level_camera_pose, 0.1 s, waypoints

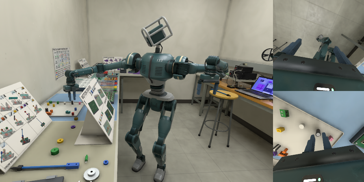R -513 447 1163, 1 100 0, 70 0 72, 25. L 478 276 941, -1 100 0, -98 -1 -20, 110. Base. Camera 500, 1 29 96, 100 -5 0
R372612541501600500570500572025 L620569485499600500402499480110 B500500500

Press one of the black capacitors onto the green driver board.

R371613541501600500571500570025 L619569485
